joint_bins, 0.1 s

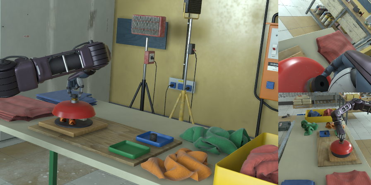R joints 105 25 -110 70 142 -66 -70, 538 -27 156, 0 -1 -100, -20 98 -2, 14, tips 12 21 104, 14 58 105, 5 37 60, -8 34 53, -17 33 48. Torso joints 565. Base. Camera -644 -1061 505, 84 51 -20, 53 -84 7

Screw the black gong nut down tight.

144 131 109 151 111 163 184 1 128 128 128 128 128 128 128 128 127 128 128 128 128 128 128 128 128 128 128
